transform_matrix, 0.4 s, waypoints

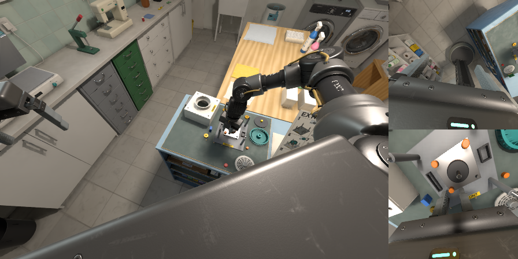R 441 -340 72, 1 0 -100, -83 -56 0, 28. L 411 280 452, 0 0 -100, 0 -100 0, 110. Base. Head -20 58. Camera 116 -24 743, 50 -18 -85, -34 -94 0
right matrix: 0.555 -0.832 0.006 0.441 -0.832 -0.555 -0.001 -0.340 0.004 -0.004 -1.000 0.072; gripper: 0.028
left matrix: 1.000 0.000 -0.001 0.411 0.000 -1.000 0.000 0.280 -0.001 0.000 -1.000 0.452; gripper: 0.110
base: 0.000 0.000 0.000
head: -0.347 1.012

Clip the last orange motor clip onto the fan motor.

right matrix: 0.895 -0.445 0.007 0.408 -0.445 -0.895 0.002 -0.362 0.006 -0.005 -1.000 0.128
left matrix: 1.000 -0.001 0.000 0.411 -0.001 -1.000 0.000 0.280 0.000 0.000 -1.000 0.453
head: -0.345 1.012
